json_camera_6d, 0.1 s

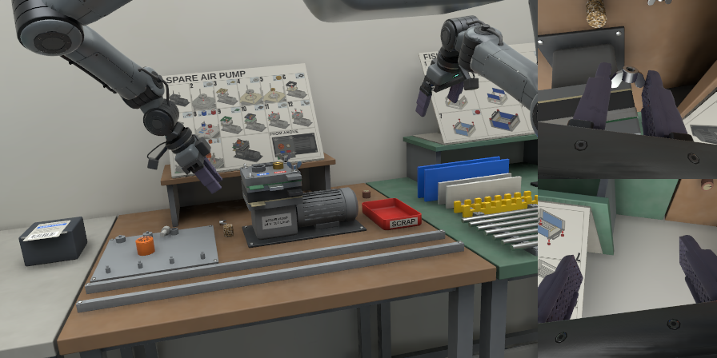R 438 -197 1166, 4 62 78, -89 38 -25, 94. L -135 10 1118, 53 73 43, -4 -48 88, 32. Base. Camera 1268, -9 -97 -24
{"right": {"position": [0.438, -0.197, 1.166], "rotation": [0.455, 0.686, -0.568, -0.890, 0.380, -0.253], "gripper": 0.094}, "left": {"position": [-0.135, 0.010, 1.118], "rotation": [-0.844, 0.486, 0.227, -0.042, -0.481, 0.876], "gripper": 0.032}, "base": [0.000, 0.000, 0.000]}

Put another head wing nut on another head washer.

{"right": {"position": [0.439, -0.197, 1.166], "rotation": [0.455, 0.686, -0.568, -0.889, 0.381, -0.252], "gripper": 0.094}, "left": {"position": [-0.114, -0.028, 1.113], "rotation": [-0.636, 0.740, 0.221, -0.246, -0.466, 0.850], "gripper": 0.026}, "base": [0.000, 0.000, 0.000]}
